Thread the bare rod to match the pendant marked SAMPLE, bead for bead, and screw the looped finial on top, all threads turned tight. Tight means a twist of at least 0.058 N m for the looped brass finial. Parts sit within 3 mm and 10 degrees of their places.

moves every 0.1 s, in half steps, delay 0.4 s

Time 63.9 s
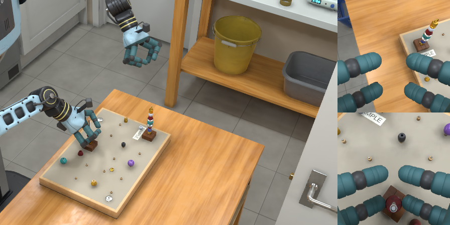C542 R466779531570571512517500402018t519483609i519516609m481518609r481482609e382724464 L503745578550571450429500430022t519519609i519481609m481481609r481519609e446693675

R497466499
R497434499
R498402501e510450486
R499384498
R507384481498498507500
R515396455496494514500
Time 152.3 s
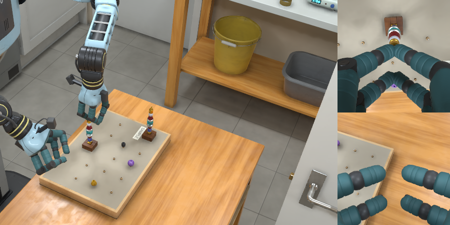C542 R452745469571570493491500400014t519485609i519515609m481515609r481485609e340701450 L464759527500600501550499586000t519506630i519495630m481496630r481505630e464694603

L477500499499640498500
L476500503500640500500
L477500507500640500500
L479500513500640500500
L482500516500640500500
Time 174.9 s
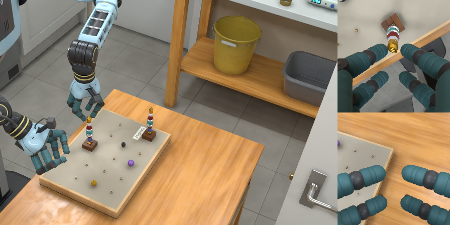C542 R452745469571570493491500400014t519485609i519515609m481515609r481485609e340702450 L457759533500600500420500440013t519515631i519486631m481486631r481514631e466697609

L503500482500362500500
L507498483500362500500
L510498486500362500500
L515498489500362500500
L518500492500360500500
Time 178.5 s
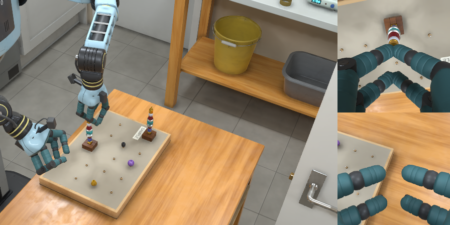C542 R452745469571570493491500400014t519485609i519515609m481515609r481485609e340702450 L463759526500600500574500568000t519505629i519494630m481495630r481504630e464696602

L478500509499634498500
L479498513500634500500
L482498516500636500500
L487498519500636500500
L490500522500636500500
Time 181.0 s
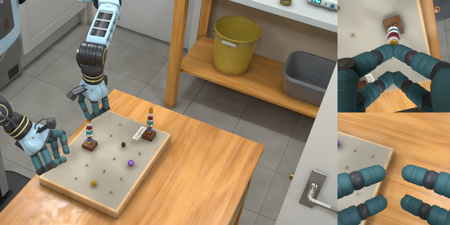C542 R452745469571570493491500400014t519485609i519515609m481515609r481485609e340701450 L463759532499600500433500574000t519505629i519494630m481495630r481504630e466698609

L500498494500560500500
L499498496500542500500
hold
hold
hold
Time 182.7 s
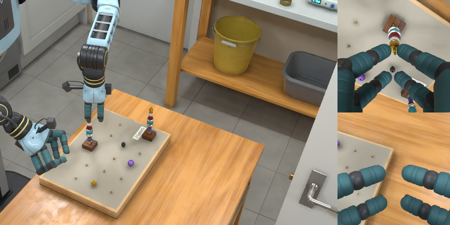C542 R452745469571570493491500400014t519485609i519515609m481515609r481485609e340701450 L464759529500600500493500600007t519511630i519489630m481489631r481509631e465698606

L490498522498368501500r500501500
L485498519500362500500
L482498516500362500500
L479500513500362500500
L478500509501362502500
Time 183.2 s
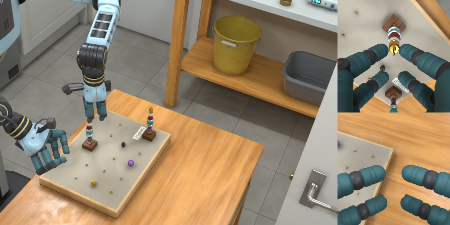C542 R452745469571570494491500400014t519485609i519515609m481515609r481485609e340701450 L464759531500600499452501588012t519514631i519486631m481486631r481514631e466698609

L477500505499360503500
L477498499498360501500
L479498494500360500500
L480498490501360502500
L483500486501360502500e495494478
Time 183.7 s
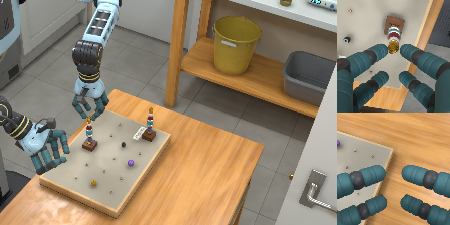C542 R452745469571570494491500400014t519485609i519515609m481515609r481485609e340701450 L460759534500600500401500512012t519514631i519486631m481486631r481514631e466698610

L487500485500362500500e494496481
L493498483500362500500
L496498482498362501500
L500498481498360501500
L505500482500360500500
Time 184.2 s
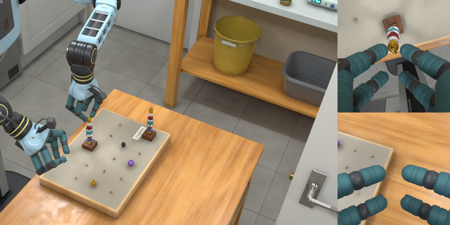C542 R452745469571570493491500400014t519485609i519515609m481515609r481485609e340701450 L456759532500600500441500419012t519514631i519486631m481486631r481514631e466699608

L510500484500360500500
L512500486500362500500
L516498491500362500500
L519498494500362500500
L520498498500360500500
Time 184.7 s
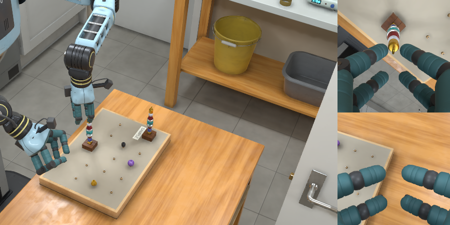C542 R452745469571570493491500400014t519485609i519515609m481515609r481485609e340701450 L456759527500600500541500409012t519514631i519486631m481486631r481514631e464699604

L521498502498360501500
L521498508498360501500
L519500513498362501500
L516500516500362500500
L512500519500362500500
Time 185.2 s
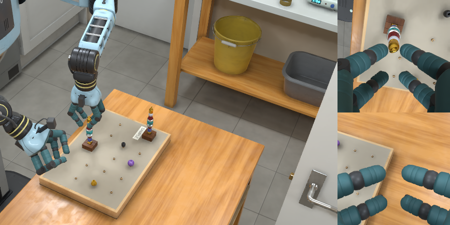C542 R452745469571570493491500400014t519485609i519515609m481515609r481485609e340701450 L460759525500600500600500502012t519514631i519486631m481486631r481514631e464699601

L510498518500386500500
L504498513500430500500
hold
hold
hold
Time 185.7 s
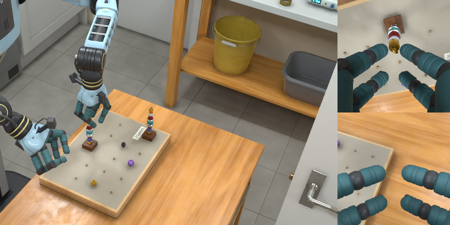C542 R452745469571570493491500400014t519485609i519515609m481515609r481485609e340701450 L464759527500600500548500588012t519514631i519486631m481486631r481514631e465700604

hold
Lt500495500i500505500m500504500r500496500
hold
Lt500495500i500505500r500496500
Lt500495500i500505500m500504500r500496500
Lt500495500i500505500r500496500
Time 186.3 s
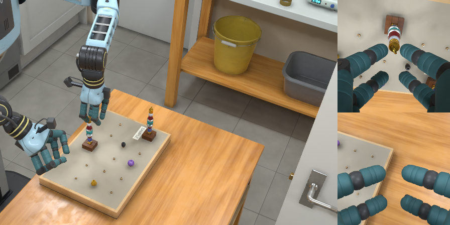C542 R452745469571570493491500400014t519485609i519515609m481515609r481485609e340701450 L464759528500600500529500596012t519514631i519486631m481486631r481514631e465700605

Lt500500499i500501500m500504501r500496501
Lt500501499m500504500r500496500
Lt500498499i500503499m500502500r500498500
Lt500487495i500518491m500514492r500485492
Lt500477488i500532480m500528481r500471480
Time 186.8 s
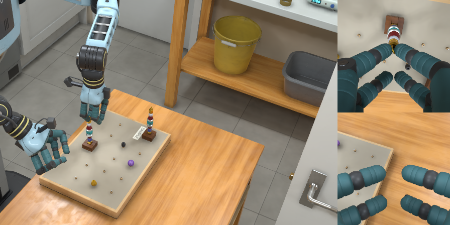C542 R452745469571570493491500400014t519485609i519515609m481515609r481485609e340701450 L464759528500600500529500596001t519508632i519491632m481492631r481508631e465700605

Lt500472482i500540468m500536470r500463469
Lm500535471r500464470
L498500501500514500500r500465471
L496500495501540502500m500534472
L493500492501564502500
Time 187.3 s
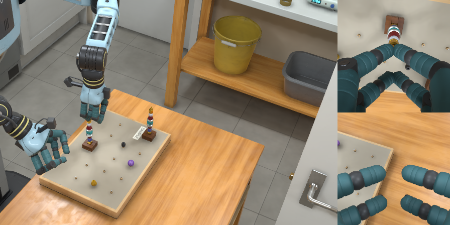C542 R452745469571570493491500400014t519485609i519515609m481515609r481485609e340701450 L464759528500600500529500596000t519505630i519493631m481495630r481505630e465700605

L491500492500576500500
L489500493500580500500
L490500495499580498500
L490500495500580500500
L488500495499580498500
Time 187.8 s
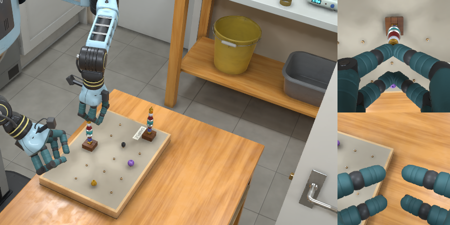C542 R452745469571570493491500400014t519485609i519515609m481515609r481485609e340701450 L464759526499600500557500582000t519505630i519493631m481495630r481505630e464700603

L487500498500580500500
L485500500498580501500
L486500502498580501500
L486500502497580499500
L487500504499580498500
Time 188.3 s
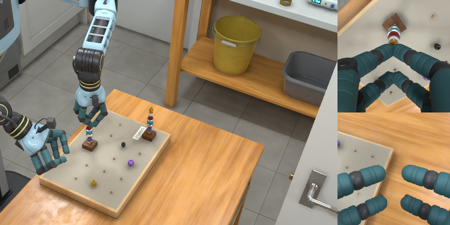C542 R452745469571570493491500400014t519485609i519515609m481515609r481485609e340701450 L461759525500600500594500534000t519505630i519493631m481495630r481505630e463700601

L487500504499580498500
L487500506500580500500
L488500508500580500500
L488500510500580500500t499475484
L489500512500580500500
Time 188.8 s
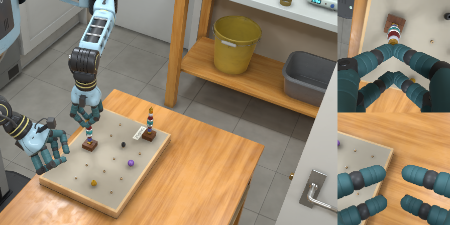C542 R452745469571570493491500400014t519485609i519515609m481515609r481485609e340701450 L459759525500600500597500474000t519505630i519493631m481495630r481505630e463700601

L489500512498580501500
L490500514498580501500
L492500515498580501500
L494500514500580500500
L497500516499580498500
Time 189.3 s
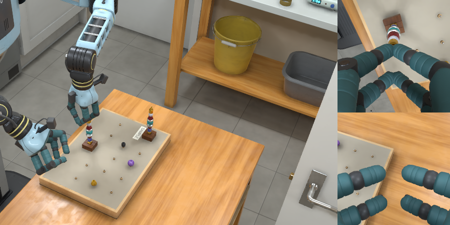C542 R452745469571570493491500400014t519485609i519515609m481515609r481485609e340701450 L456759526500600500569501427000t519505630i519493631m481495630r481505630e464700602

L498500515499580498500
L498500515498580501500
L501500516500580500500
L501500516500580500500
L503500516500582500500
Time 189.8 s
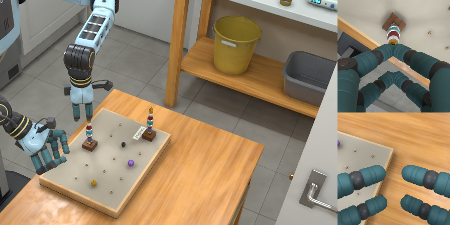C542 R452745469571570494491500400014t519485609i519515609m481515609r481485609e340701450 L455759529500600500509500400000t519505630i519493631m481495630r481505630e465699605

L504500513498580501500
L506500513498580501500
L508500512500580500500i501539468
L510500512500582500500
L509500510500582500500
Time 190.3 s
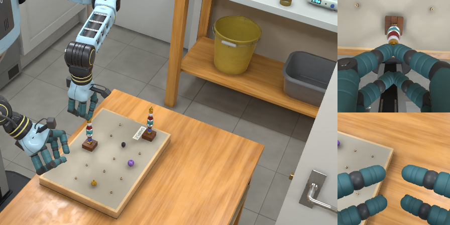C542 R452745469571570494491500400014t519485609i519515609m481515609r481485609e340701450 L456759532500600500450500413000t519505630i519493631m481495630r481505630e466699608

L511500509500580500500
L511500507500580500500
L513500507500580500500
L512500505498580501500
L511500503498580501500i501539467
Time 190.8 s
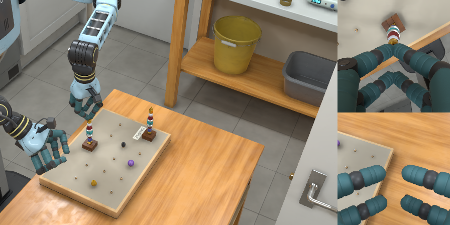C542 R452745469571570493491500400014t519485609i519515609m481515609r481485609e340701450 L458759533500600500409500458000t520505630i519493631m481495630r481505630e466699610

L509500501500572500500i501539467
L506500500500554500500t498476484i501539467
L504500501500538500500i501539467
L499498503500496500500i502539467
Li502539467
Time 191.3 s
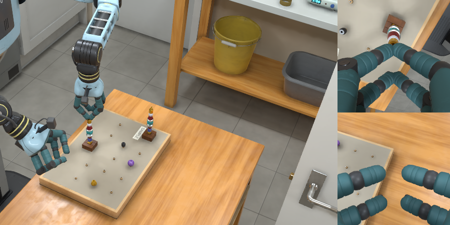C542 R452745469571570493491500400014t519485609i519515609m481515609r481485609e340701450 L461759534500600500401500516000t520505630i519493631m481495630r481505630e466699611

Li502539467
Li502539467
Li502539467
Lt498480488i502533476m500529479r500470478
Lt499492497i501514493m500512494r500487494
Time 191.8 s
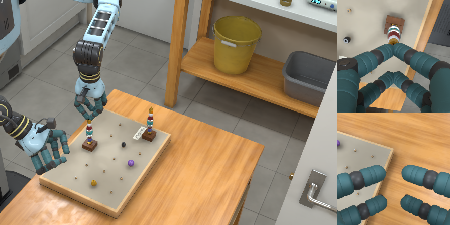C542 R452745469571570493491500400014t519485609i519515609m481515609r481485609e340701450 L461759534500600500402500522000t520505630i519494631m481495630r481505630e466699610

Lt500501500i500499500m500499500r500501500
Lt500503500i500497500m500497500r500503500
Lt500504500i500495500m500496500r500505500
Lt499510500i500490499m500491500r500510500
Lt499511500i500490499m500491501
Lt499507500i500494500r500507500
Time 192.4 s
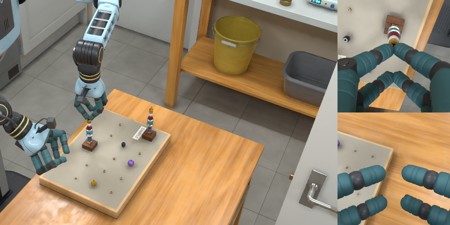C542 R452745469571570493491500400014t519485609i519515609m481515609r481485609e340701450 L461759534500600500402500522001t520508631i519491631m481493630r481507631e466699610

Lr500504500
Lm500498500
L497496503t500499500m500498500
L497470505
L499438509
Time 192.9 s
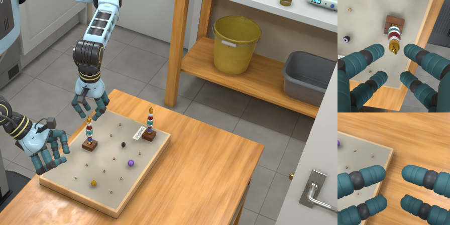C542 R452745469571570493491500400014t519485609i519515609m481515609r481485609e340701450 L461759534500600500402500522021t519519631i519482631m481484631r481516631e466699610

L500412532
L500404559
L501414588
L500430607
L500456607
L500476594
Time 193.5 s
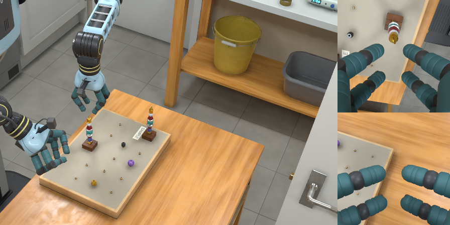C542 R452745469571570494491500400014t519485609i519515609m481515609r481485609e340701450 L461748536500600499402500522020t519518631i519482631m481482631r481518631e467694615

L499492563
hold
hold
L499500503
hold
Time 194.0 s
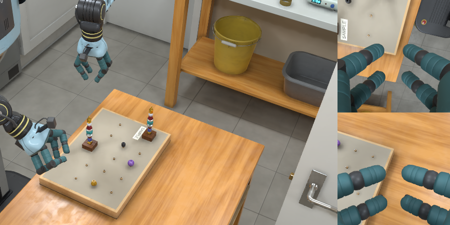C542 R452745470571570493491500400014t519485609i519515609m481515609r481485609e340701450 L461736557501600499402501522020t519518631i519482631m481482631r481518631e467691634

hold
hold
hold
hold
hold
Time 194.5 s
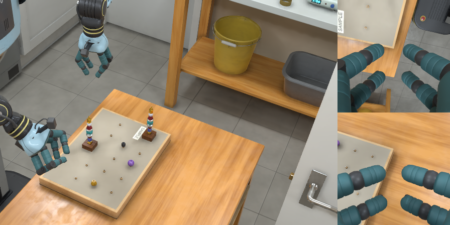C542 R452745469571570493491500400014t519485609i519515609m481515609r481485609e340701450 L461737559500600500402500522020t519518631i519482631m481482631r481518631e467691635

hold
hold
hold
hold
hold
